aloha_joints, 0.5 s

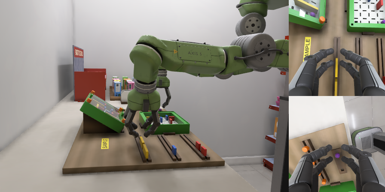R joints 19 -20 84 44 128 138 -56, 473 -331 53, 0 0 -100, -97 26 0, 23, tips 18 -19 146, 18 19 147, -18 19 147, -18 -19 147. L joints 6 31 50 13 65 -118 36, 645 155 67, 0 -42 -91, -100 0 0, 15, tips 18 16 147, 18 -15 147, -18 -16 147, -18 15 147. Torso joints 740. Base. Camera 749 858 277, -16 -98 -15, -99 16 2
[0.112, 0.541, 0.873, 0.226, 1.134, -2.067, 0.624, 0.12, 0.018, 0.016, 0.147, 0.018, -0.015, 0.147, -0.018, -0.016, 0.147, -0.018, 0.015, 0.147, 0.330, -0.345, 1.458, 0.773, 2.228, 2.404, -0.980, 0.18, 0.018, -0.019, 0.146, 0.018, 0.019, 0.147, -0.018, 0.019, 0.147, -0.018, -0.019, 0.147, 0.740, 0.000, 0.000, 0.000]

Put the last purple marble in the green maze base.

[0.112, 0.541, 0.873, 0.226, 1.134, -2.067, 0.624, 0.12, 0.018, 0.016, 0.147, 0.018, -0.015, 0.147, -0.018, -0.015, 0.147, -0.018, 0.015, 0.147, 0.326, -0.351, 1.439, 0.788, 2.241, 2.385, -0.963, 0.18, 0.018, -0.020, 0.146, 0.018, 0.019, 0.147, -0.018, 0.019, 0.147, -0.018, -0.020, 0.147, 0.740, 0.000, 0.000, 0.000]
